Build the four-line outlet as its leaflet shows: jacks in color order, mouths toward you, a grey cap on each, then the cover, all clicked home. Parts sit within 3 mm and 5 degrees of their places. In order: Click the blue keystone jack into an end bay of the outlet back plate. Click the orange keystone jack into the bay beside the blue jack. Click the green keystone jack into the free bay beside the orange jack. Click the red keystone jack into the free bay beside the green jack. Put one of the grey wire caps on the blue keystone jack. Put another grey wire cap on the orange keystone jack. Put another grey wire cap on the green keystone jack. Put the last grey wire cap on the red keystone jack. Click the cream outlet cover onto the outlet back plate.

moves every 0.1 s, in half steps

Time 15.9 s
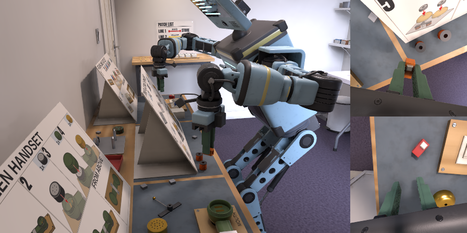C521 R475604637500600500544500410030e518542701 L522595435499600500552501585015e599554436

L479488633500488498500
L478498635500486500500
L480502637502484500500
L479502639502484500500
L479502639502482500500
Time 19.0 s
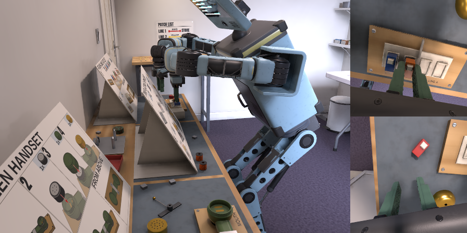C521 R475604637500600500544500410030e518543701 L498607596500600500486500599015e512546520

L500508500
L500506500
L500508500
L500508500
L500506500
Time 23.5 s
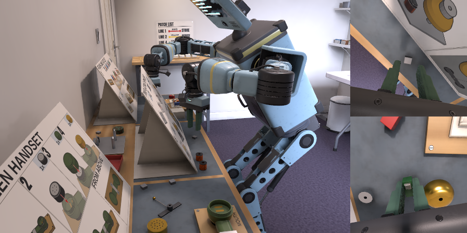C521 R466614627500600500538500407015e508546689 L516605496500600500429500571030e569550440

R500496500
R500482500
R500464500500496500500
R502448499500472500500
R505440497500446500500e506474501
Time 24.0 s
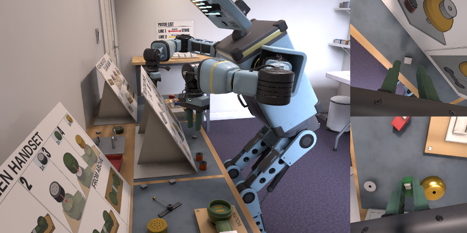C521 R466605626500600500551500414015e509543690 L516605496500600500429500571030e569550440

R515444491500426500500e504474499
R525456484500416500500e502484499
R531470477500412500500e501486496
R535482474500410500500
R537490474500410498500
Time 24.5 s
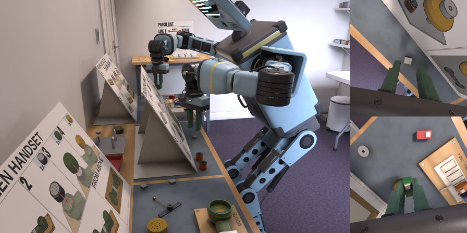C521 R474595621499600500598501479015e510539689 L516605496500600500429500571030e569550440

R537494476500410498500
R537500476500410500500e496498493
R537500474500410500500
R535500474500412500500
R537502474500410498500
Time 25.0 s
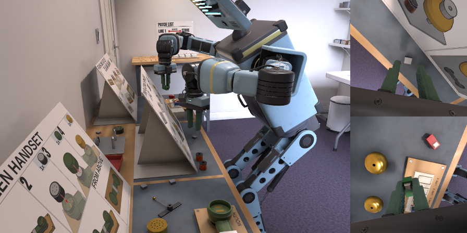C521 R484595614499600500579500561015e508539687 L516605496500600500429500571030e569550440

R537504474500410498500e492504490
R540506473500410498500e491500485 L500500500
R540510471500412500500e490502483
R538516472498416500500
R530526481499430498500
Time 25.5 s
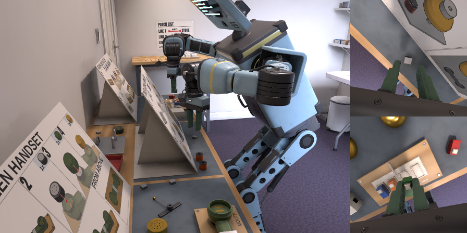C521 R495598606500600500509500600015e505541683 L516605496500600500429500571030e569550440

R520534486500444498500
R510534492500466500500
R502530499500486500500
R500518500500496500500
R500506500
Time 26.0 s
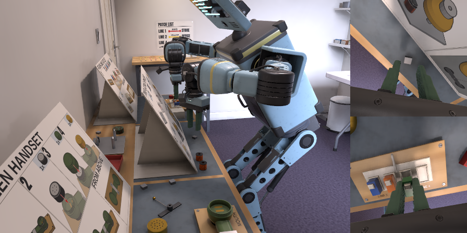C521 R497605605500600500487500599015e504546681 L516605496500600500429500571030e569550440

hold
hold
R495502497
R491504494500498500500
R495506495
R499508498
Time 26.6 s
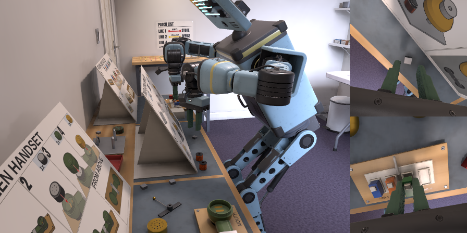C521 R496606604500600500486500599015e503546680 L516605496500600500429500571030e569550440

R500508500
R500508502
R500508500
R500508500
R500508500
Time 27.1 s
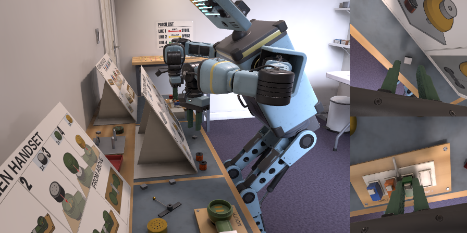C521 R496608604500600500486500599015e503548680 L516605496500600500429500571030e569550440

R500508500e500498500
R500508500e500498500
R500506500
hold
hold
R500508500
hold
R500512500
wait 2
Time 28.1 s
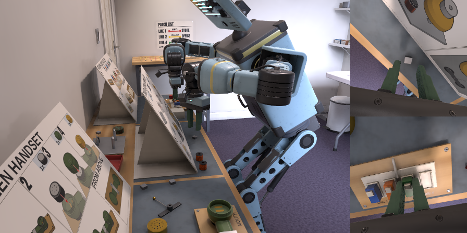C521 R496609604500600500486500599015e503548680 L516605496500600500429500571030e569550440

R500500500
R500488500
R500482500
R502484500
hold
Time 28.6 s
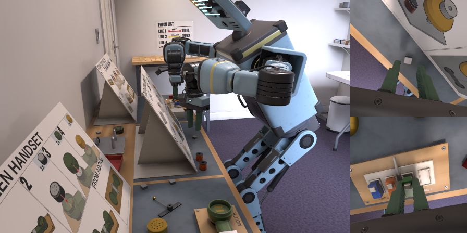C521 R496606604500600500486500599015e503546680 L516605496500600500429500571030e569550440

R500498500
hold
hold
R500504500
R500510500
R500512500
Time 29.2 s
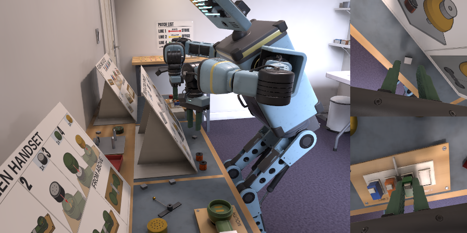C521 R496608604500600500486500599015e503547680 L516605496500600500429500571030e569550440

R500508500
R500508500
R500508500
R500508500
R500506500
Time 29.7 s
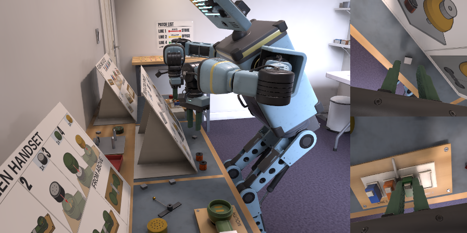C521 R496609604500600500486500599015e503548680 L516605496500600500429500571030e569550440

hold
hold
R500506500
R500508500
R500510500
R500512500
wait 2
R500500500
R500488500
R500482500
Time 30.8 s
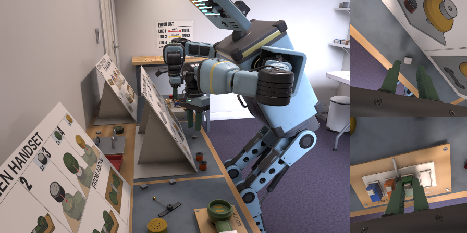C521 R495608604500600500486500599015e503548680 L516605496500600500429500571030e569550440

R500484500
R500490500
hold
hold
hold
R500506500e500498500
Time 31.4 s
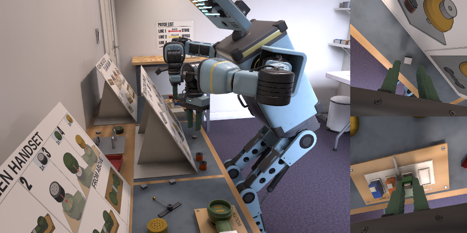C521 R496606604500600500486500599015e503547680 L516605496500600500429500571030e569550440

R500510500e500500500
R500510500
R500508500
R500508500
R500506500
